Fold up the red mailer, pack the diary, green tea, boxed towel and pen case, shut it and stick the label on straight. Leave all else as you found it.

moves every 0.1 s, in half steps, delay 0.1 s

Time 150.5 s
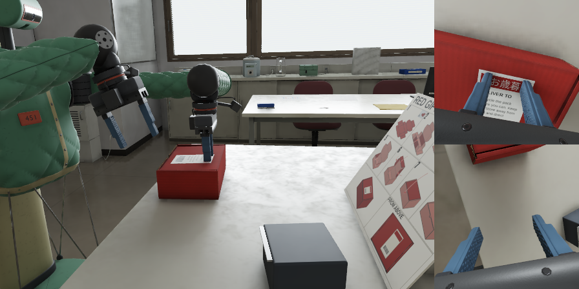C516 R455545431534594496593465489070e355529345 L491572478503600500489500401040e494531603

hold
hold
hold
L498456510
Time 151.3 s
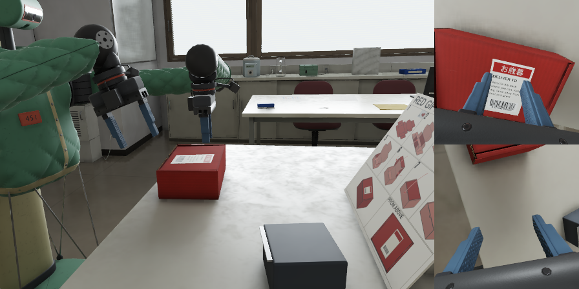C516 R455545431534594496593466489070e355529345 L491559481503600500489500401041e493525607

L482454615501500502514
L480458620
L480460612
L486474573
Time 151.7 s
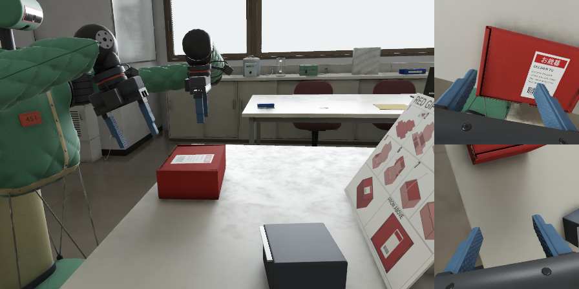C516 R455545431534594496593465489070e355530345 L487548504503600500489500401080e488521627

L494490529
hold
L499500498500500500500
L497498499
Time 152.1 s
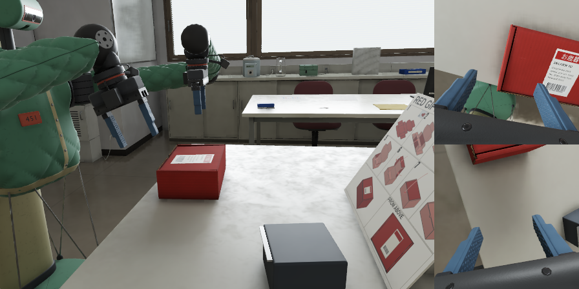C516 R455545431534594496593466489070e355530345 L485545514503600500489500401080e485520636

hold
hold
hold
hold
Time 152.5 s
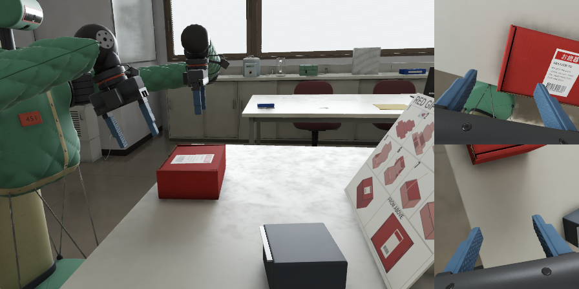C516 R455545431534594496593465489070e355530345 L485545514503600500489500401080e485521636

hold
hold
hold
hold
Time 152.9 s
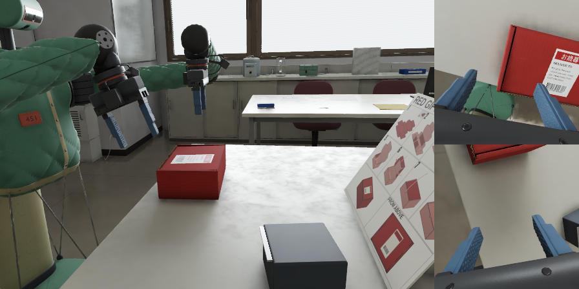C516 R455545431534594496593466489070e355530345 L485545514503600500489500401080e485521636

hold
hold
hold
hold
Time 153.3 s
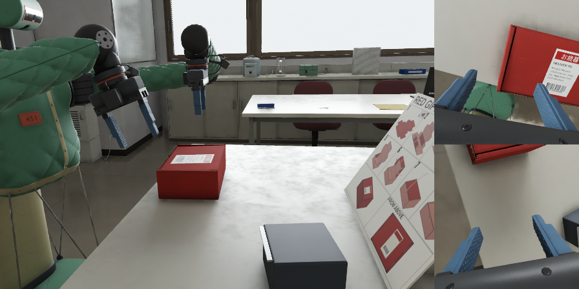C516 R455545431534594496593466489070e355530345 L485545514503600500489500401080e485521636

done
